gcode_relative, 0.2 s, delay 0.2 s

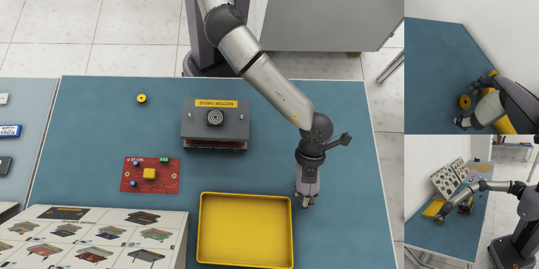R 702 -207 20, 0 0 -100, 86 -51 0, 53, tips 13 7 104, 20 72 105, 5 72 105, -8 34 55. Base. Camera 717 -472 775, -34 13 -93, 47 88 -5

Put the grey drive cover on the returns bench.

G91 G1 X-7.3 Y-3.5 Z33.8
